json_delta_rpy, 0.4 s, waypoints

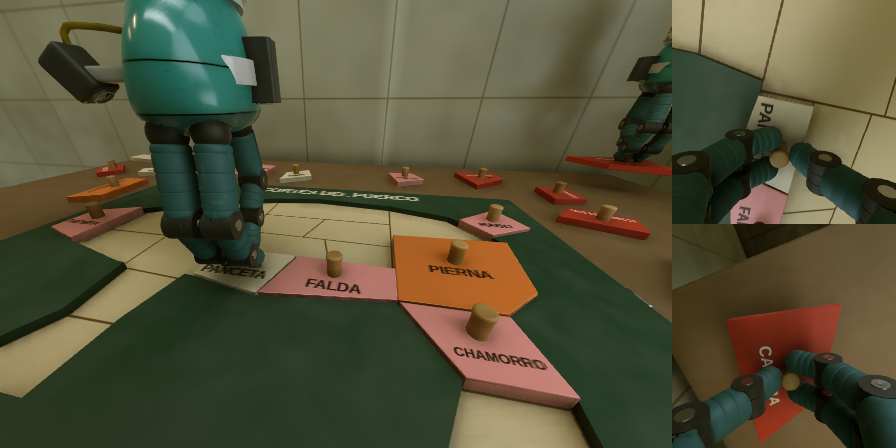R 590 -503 65, 0 0 -100, -88 47 0, 2, tips 0 -10 145, 12 9 147, -12 10 147. L 351 76 33, 1 0 -100, 100 -2 1, 5, tips 0 12 145, 12 -10 146, -12 -11 146. Base. Head 0 28. Camera 193 0 133, 88 0 -47, 0 -100 0

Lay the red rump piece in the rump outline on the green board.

{"right": {"position": {"x": -26.3, "y": 62.4, "z": 22.4}, "rotation": {"roll": 0.0, "pitch": 0.4, "yaw": 30.4}, "grip": 0.00, "thumb": {"thumb_x": 0.0, "thumb_y": 3.6, "thumb_z": -1.4}, "index": {"index_x": 0.0, "index_y": -2.5, "index_z": -0.9}, "middle": {"middle_x": 0.0, "middle_y": -2.3, "middle_z": -0.9}}, "left": {"position": {"x": 0.4, "y": 0.2, "z": 19.3}, "grip": 0.15, "thumb": {"thumb_x": 0.0, "thumb_y": 6.4, "thumb_z": 0.0}, "index": {"index_x": 0.0, "index_y": -8.7, "index_z": 0.0}, "middle": {"middle_x": 0.0, "middle_y": -6.6, "middle_z": 0.0}}, "base": {"forward": 0.1, "left": -0.2, "turn_left": 0.0}}
